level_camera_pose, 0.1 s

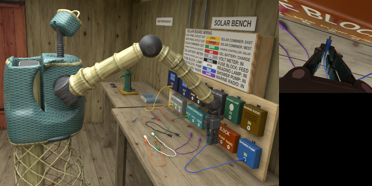R 458 637 1411, 10 99 3, 29 0 -96, 14. Base. Camera 726, 1 26 97, 100 -5 0
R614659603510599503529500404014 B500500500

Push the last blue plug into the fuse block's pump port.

R616659604510599503529500404008
